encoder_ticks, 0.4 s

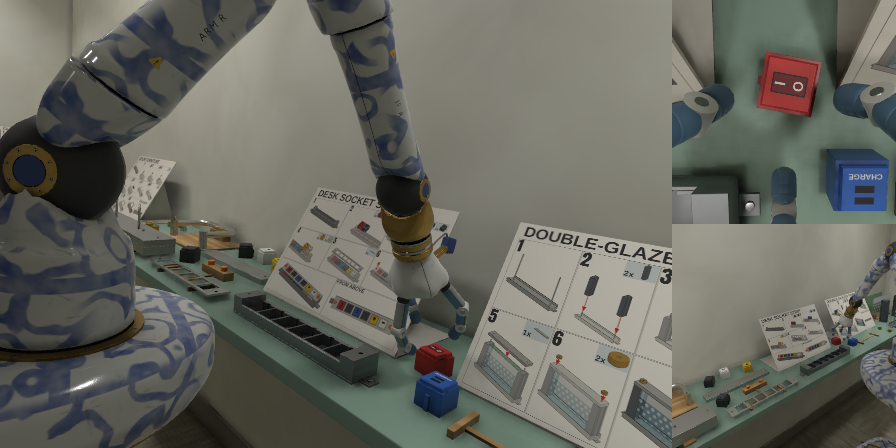R joints 29 34 24 118 -32 8 128, 559 -42 81, 41 7 -91, -27 -94 -20, 68, tips 0 -42 147, 36 21 147, -36 21 147. Torso joints 541. Base. Camera 68 -515 338, 53 84 -15, 85 -52 10
2378,2431,2325,3395,1678,2143,3506,68,0,-42,147,36,21,147,-36,21,147,541,0,0,2048

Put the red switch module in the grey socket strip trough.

2334,2415,2278,3408,1594,2095,3424,70,0,-43,147,37,21,147,-37,21,147,541,0,0,2048
